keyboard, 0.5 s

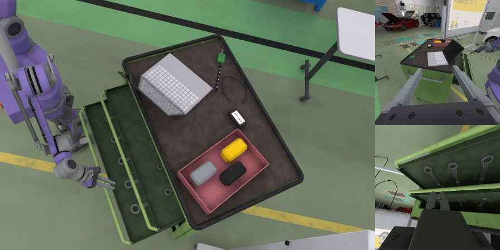R -157 1360 308, 68 73 -9, 6 7 100, 10. L -227 987 1265, 59 31 -75, -76 -10 -64, 80. Camera 2209, 12 90 42, 99 -14 0

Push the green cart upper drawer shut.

R> d61 f75 s17 i4 e2 j4 x10
